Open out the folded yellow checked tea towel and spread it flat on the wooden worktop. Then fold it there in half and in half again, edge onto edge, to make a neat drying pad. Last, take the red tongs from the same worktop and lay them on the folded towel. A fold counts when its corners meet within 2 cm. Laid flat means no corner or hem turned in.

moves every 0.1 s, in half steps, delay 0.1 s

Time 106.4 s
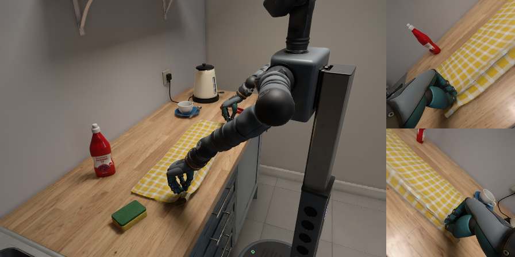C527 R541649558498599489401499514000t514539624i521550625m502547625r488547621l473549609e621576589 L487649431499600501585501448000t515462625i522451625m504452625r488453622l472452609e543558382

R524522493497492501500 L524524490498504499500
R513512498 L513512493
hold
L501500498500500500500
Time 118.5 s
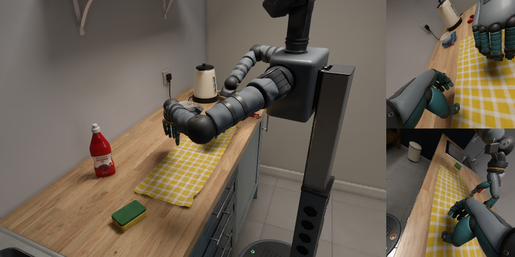C527 R523640509502600498431500428044t515518624i521577626m504576625r487577621l473579609e574568579 L477638500498600503509503400044t515483624i521423626m504424625r487424621l473422610e503584413

R481502442501482503500 L496504541496534498500
R484502450502482501500 L496504537498530499500
R489500462502486501500 L498502529499522502500
R495498477501492503500 L500498516499514502500
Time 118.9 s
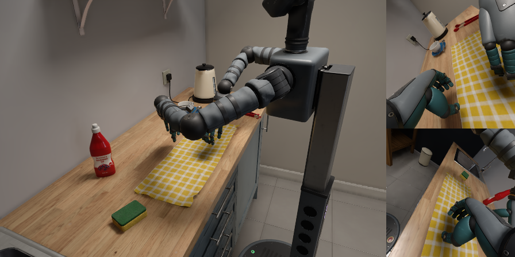C527 R518640497501600500442500418044t515518624i521577626m504576625r487577621l473579609e563568570 L475640509500600501484501401044t515483624i521423626m504424625r487424621l473422610e498588427

L503498506
R504500497
L504500502500500500500
L502500501
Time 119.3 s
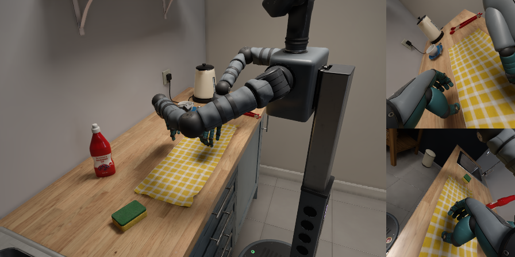C527 R516640494500600500445500416044t515518624i521577626m504576625r487577621l473579609e561569568 L475640511500600500477500403044t515483624i521423626m504424625r487424621l473422610e497589430

hold
hold
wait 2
R506498501
hold
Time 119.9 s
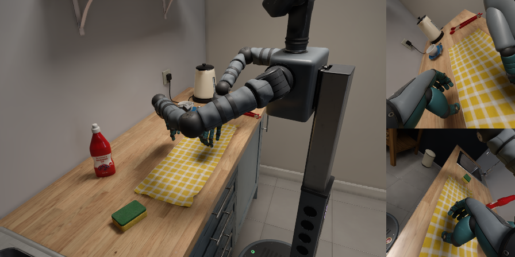C527 R516640494500600500445500416044t515518624i521577626m504576625r487577621l473579609e561569568 L474640511500600500477500403044t515483624i521423626m504424625r487424621l473422610e497589430

hold
hold
R505510498t500497500i500503500m500503500r500503500l500503500 L506510497500502500500t500503500i500497500m500497500r500497500l500497500
R506524497499498502500 L511522497
R507540495497496501500 L516540495503504499500r500497500
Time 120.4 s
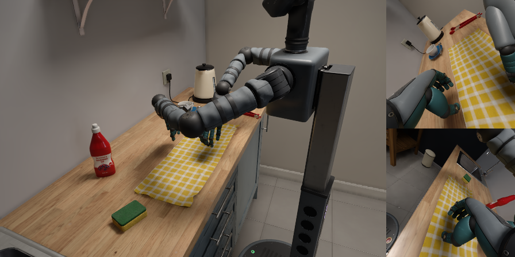C527 R517641494500600500445500416046t515516624i521578626m504578625r487578621l473580609e561570568 L475641511500600500476500403047t515484624i521422626m504422625r487422621l473420610e498590430

R507552495497496501500 L519552494504508500500
R506554497 L514552496503506499500
R504548497499500502500 L510546499
R505536498499500502500e498520492 L507536499
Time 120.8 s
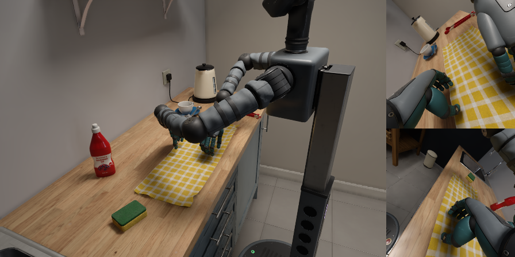C527 R517651493500600499447499415049t515515624i521579626m504579625r487579621l473582609e561577566 L477651510501600502473502404050t515485624i521421626m504421625r487420621l473419610e499594430

R505526498 L505526498
R504514500 L503514499
hold
hold
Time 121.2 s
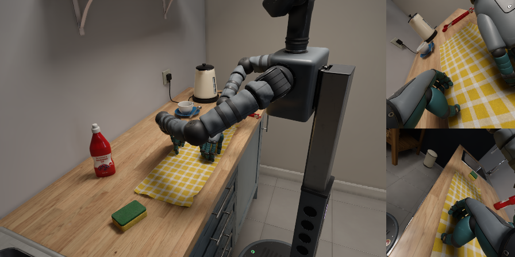C527 R518657492499600498447498415050t515514624i521579626m504579625r487579621l473582609e561580565 L478657510501600502473502404050t515486624i521421626m504421625r487420621l473419610e500596431

hold
Rt501500500 L503504499m500499500
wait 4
Rt500505500i500495500m500495500r500495500l500495500 Lt500495500i500505500m500504500r500505500l500503500
hold
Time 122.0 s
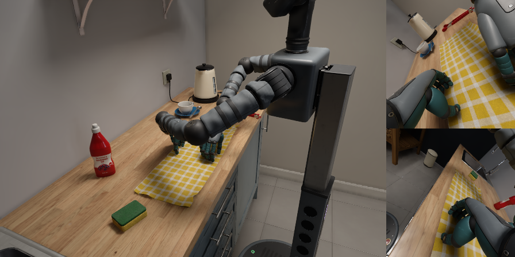C527 R518657492499600499447498415050t515514624i521579626m504579625r487579621l473582609e561580565 L478657510500600502473502404050t515486624i521421626m504421625r487420621l473419610e500596431

Ri500494500m500495500r500495500l500495500 Li500506500m500505500r500505500
Rt500505500i500494499m500495500r500495500l500495500 Lt500496500i500506499m500505500r500505500l500503500
Ri500493499m500495500r500495500l500495500 Lt500496500i500506499r500505500
Rt500504500i500494500m500495500r500495500l500495500 Lt500496500i500506500m500504500r500505500l500503500
